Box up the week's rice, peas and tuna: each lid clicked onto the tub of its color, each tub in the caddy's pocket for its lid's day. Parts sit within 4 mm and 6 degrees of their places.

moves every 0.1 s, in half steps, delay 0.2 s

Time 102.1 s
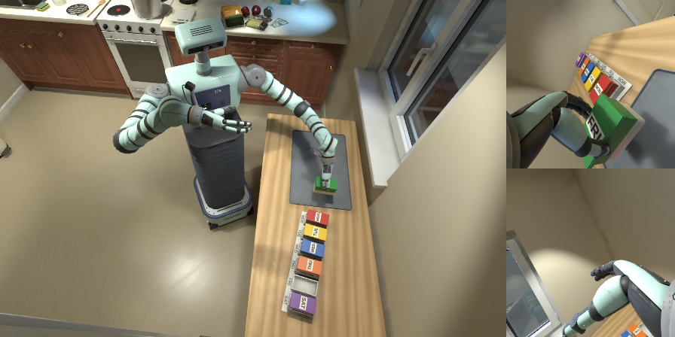C556 R493645393587524543548485413080t513490603i518589604m503590605e389688404 L594779414527596495518500598051t512494604i517430605m504430605e569747508

B508496498
B507496498
B506496499
B505497499
B504498499
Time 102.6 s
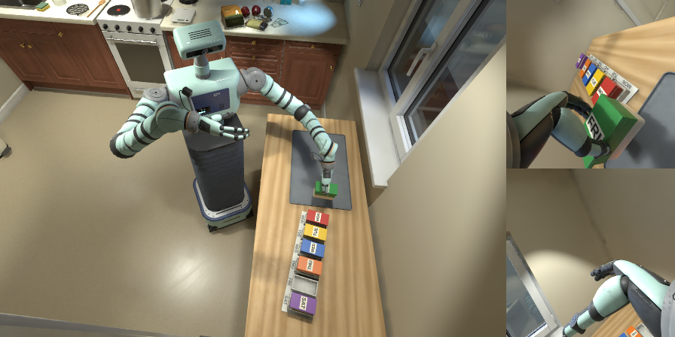C556 R492646387587524543547485413080t513490603i518589604m503590605e387688399 L593779407527596495519500598051t512494604i517430605m504430605e568747502

B503499499
B502499500
B503498499
B508495498
B517491496
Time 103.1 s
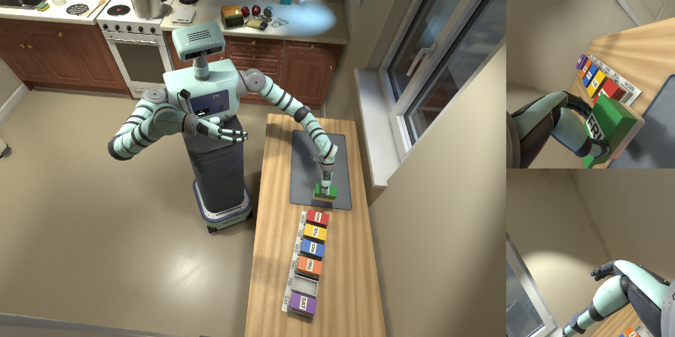C556 R491646384587524542547485413080t513490603i518589604m503590605e387688397 L592779405527596495519500598051t512494604i517430605m504430605e568747500

B526486494
B535481492
B542476490
B548473488
B553470487
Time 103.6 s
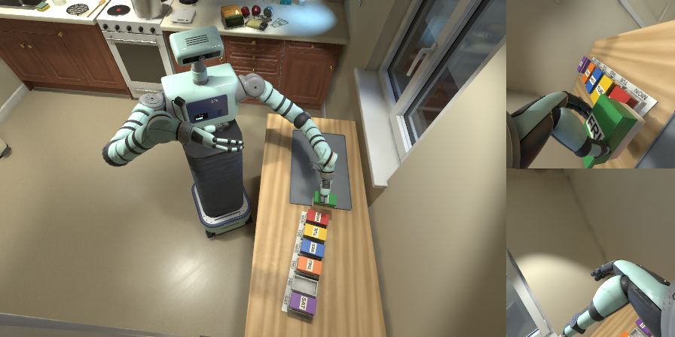C556 R487645373588524541545484412080t513490603i518589604m503590605e383689385 L589779390527596494521501598051t512494604i517430605m504430605e566747484

B556468487
B557468486
B557468486
B555469487
B551471488
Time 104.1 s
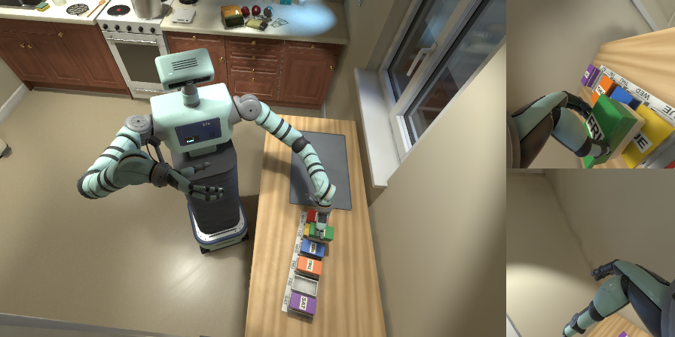C556 R476646336590524536541485410080t513490603i518589604m503590605e373688355 L578779349527596493525500597051t512494604i517430605m504430605e560747445

B545475489
B539479491
B531483493
B522487494
B513493497
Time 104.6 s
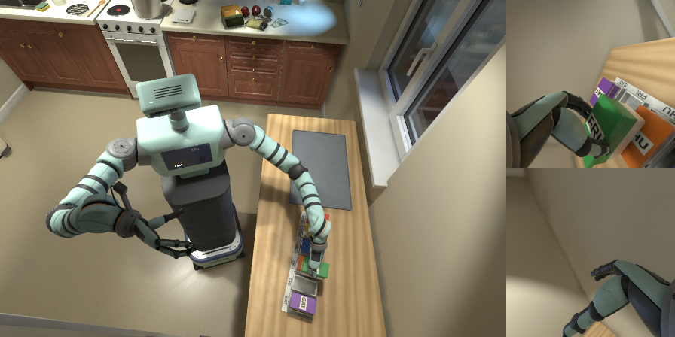C556 R464646303591524533537485408080t513490603i518589604m503590605e362688329 L567779313526596492530500596051t512494604i517430605m504430605e554747411

hold
hold
hold
hold
hold
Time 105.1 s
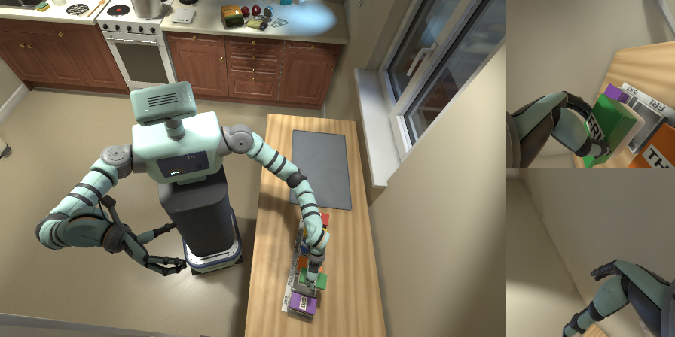C556 R461645297592524531536485408080t513490603i518589604m503590605e359688322 L564779305526596491531500595051t512494604i517430605m504430605e552747402

hold
hold
hold
hold
hold
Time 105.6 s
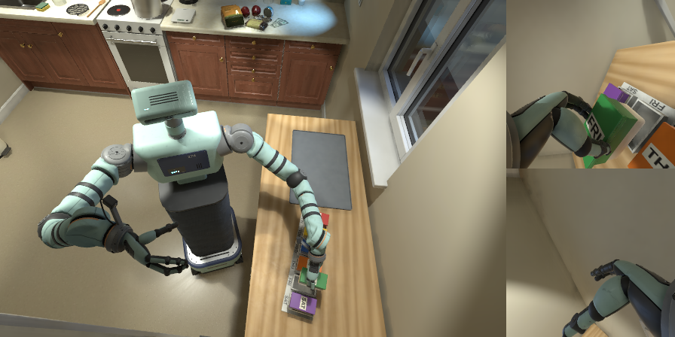C556 R461646297592524532536485408080t513490603i518589604m503590605e360688322 L565779304526596491531500595051t512494604i517430605m504430605e552747402

hold
hold
hold
hold
hold
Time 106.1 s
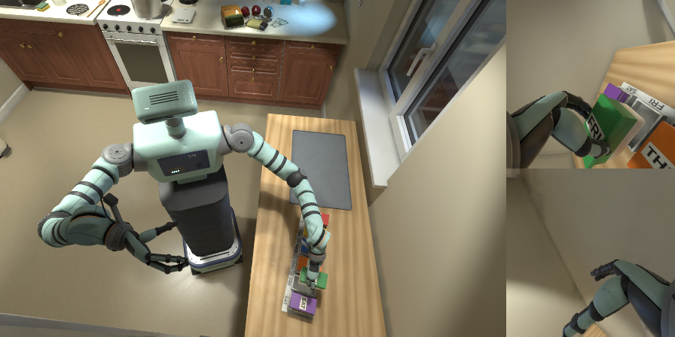C556 R462645297592524531536485408080t513490603i518589604m503590605e360688322 L565779305526596491531500595051t512494604i517430605m504430605e552747402

hold
L483500495498498498500
L469508488497498496500
L476518493499498496500
L490526500
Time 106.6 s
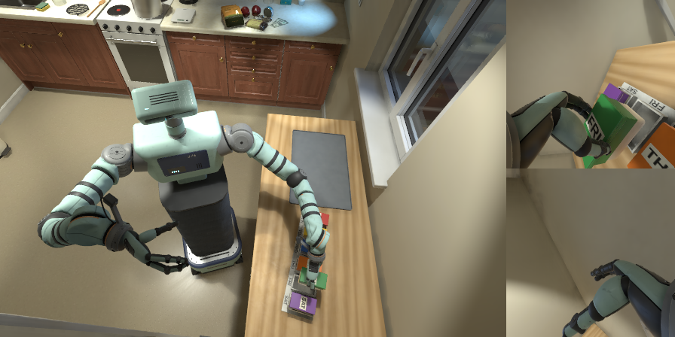C556 R462645297592524531536485408080t513490603i518589604m503590605e360688322 L563779304527596491530501595051t512494604i517430605m504430605e551747402

L496526503
L498522502
L498516502
L498514502
L496508503
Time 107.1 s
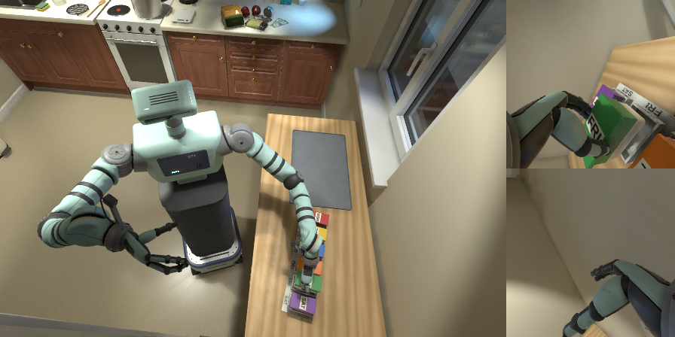C556 R461646297592524532536485408080t513490603i518589604m503590605e360688322 L561787303528596491529501596051t512494604i517430605m504430605e549751401

L496502503
hold
hold
hold
hold
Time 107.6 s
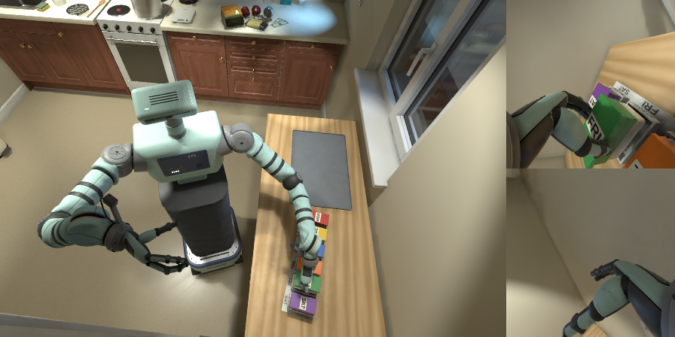C556 R461646297592524531536485408080t513490603i518589604m503590605e360688322 L561790303528596491529501596051t512494604i517430605m504430605e548752402

hold
L496494501
hold
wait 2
L498502502
L498512500500500498500
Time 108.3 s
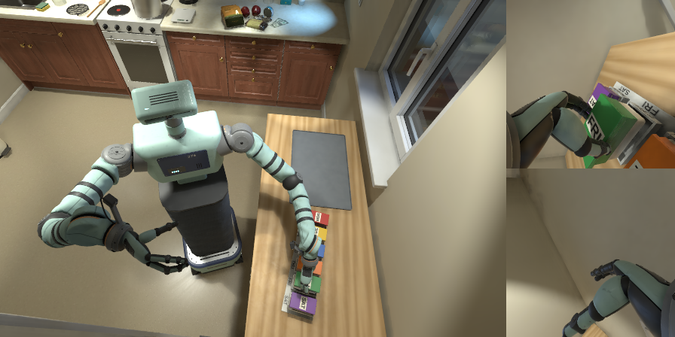C556 R461646297592524531536485408080t513490603i518589604m503590605e360688322 L561790303528596491529501596051t512494604i517430605m504430605e548752401

L498520500
L496524503
L496524503
L498524502t501472495i500516498m500510498
L498516502t500490500i500506500m500504500
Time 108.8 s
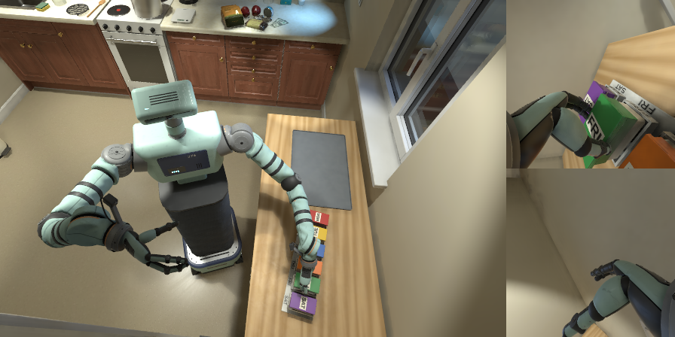C556 R461646297592524531536485408080t513490603i518589604m503590605e360688322 L561795303529595491529501596051t512494604i517430605m504430605e546753401

L498506502t500501500i500499500m500499500
L498500502t500501500i500499500m500499500
L498500502i500499500m500499500
Lt501492500i500504500m500502500
Lt502483499i500510499m500505499
